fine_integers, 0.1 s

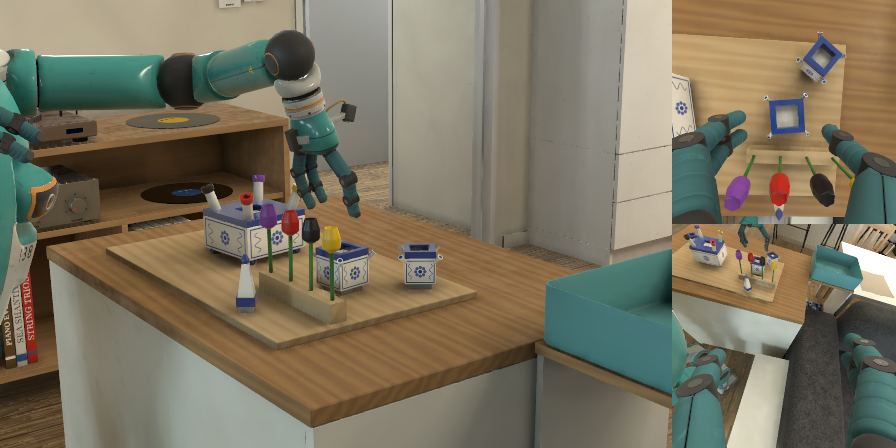R 155 -406 333, 69 30 -66, 56 -79 22, 126, tips 0 -75 146, 12 74 147, -12 74 147. L 596 7 152, 27 10 -96, 39 -92 2, 84, tips 0 51 145, 12 -50 147, -12 -50 147. Base. Camera 292 -1537 537, 19 95 -26, 98 -20 -2
15478,-40567,33350,-26392,-9881,-12753,12610,0,-7488,14559,1151,7362,14674,-1152,7362,14674,59592,728,15168,-30064,-6145,-4513,8365,0,5112,14531,1152,-4964,14700,-1151,-4963,14700,0,0,0

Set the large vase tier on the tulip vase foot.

15465,-40555,33368,-26383,-9883,-12763,12610,0,-7487,14560,1151,7360,14675,-1152,7360,14675,60399,130,13680,-29324,-7436,-4903,8390,0,5059,14605,1151,-5000,14698,-1152,-5000,14698,-15,11,2
